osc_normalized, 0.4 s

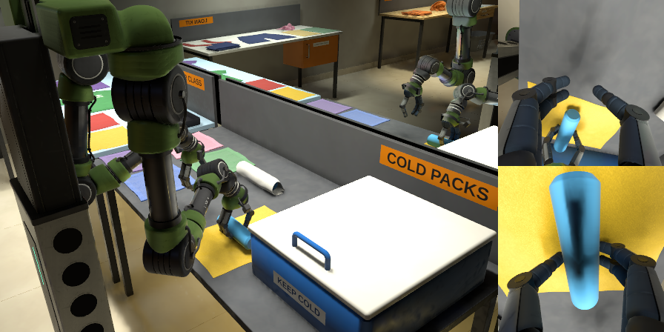R 401 -7 842, 0 0 -100, -100 1 0, 46, tips 0 -32 145, 12 32 147, -12 31 146. L 385 218 927, 0 0 -100, 98 21 0, 34, tips 0 26 146, 12 -25 146, -12 -25 147. Base. Camera -263 -1050 1644, 52 74 -42, 81 -58 -4

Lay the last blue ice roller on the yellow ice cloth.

[-0.002, 0.002, -0.013, 0.000, 0.000, 0.000, 0.51, 0.000, 0.000, 0.000, 0.000, 0.000, 0.000, 0.000, 0.000, 0.000, 0.000, 0.000, 0.000, 0.000, 0.000, 0.000, 0.46, 0.000, 0.000, 0.000, 0.000, 0.000, 0.000, 0.000, 0.000, 0.000, 0.000, 0.000, 0.000]
